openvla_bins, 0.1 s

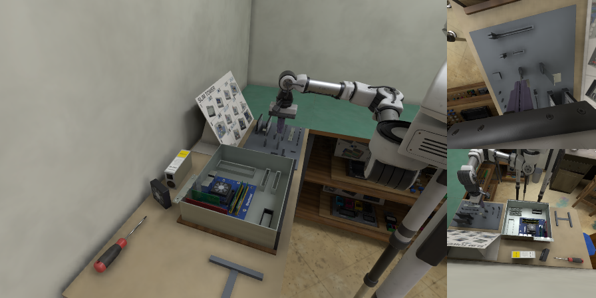R 252 -85 1061, 0 83 56, -94 -19 29, 0. Base. Camera 623, 0 -83 -56

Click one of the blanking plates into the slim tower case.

129 121 124 128 128 128 1 128 128 128
